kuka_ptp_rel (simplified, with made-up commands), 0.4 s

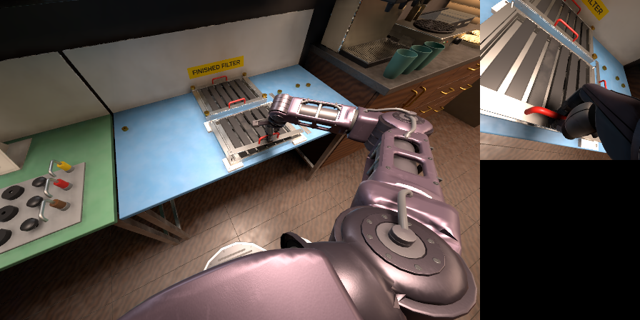R joints 68 63 -80 105 53 -75 62, 488 -290 81, -24 -2 -97, 93 -29 -22, 0, tips 13 37 103, 20 38 104, 5 37 103, -8 36 47, -18 35 43. Torso joints 665. Base. Head -20 56. Camera 118 -27 574, 53 -19 -83, -34 -94 0

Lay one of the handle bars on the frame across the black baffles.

PTP_REL {A1 -0.83, A2 -0.02, A3 -0.54, A4 1.21, A5 -3.17, A6 0.11, A7 1.91}
